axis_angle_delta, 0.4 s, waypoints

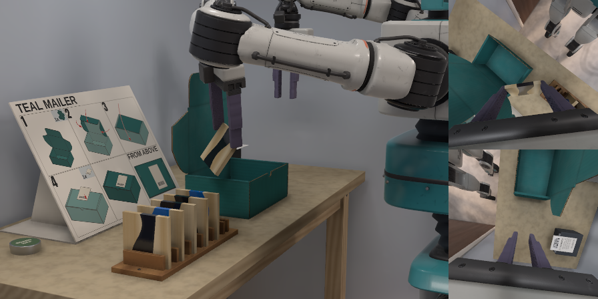R 522 -296 238, 0 0 -100, 100 7 0, 30. L 474 90 192, 8 -28 -96, -77 60 -24, 89. Base. Camera -261 1375 423, 49 -85 -18, -87 -50 0

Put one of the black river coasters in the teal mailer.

right position: 0.0 0.0 0.0
left position: 1.4 -7.4 -0.2; rotation: 0.49 -0.43 -0.75 24.4; gripper: 7.9
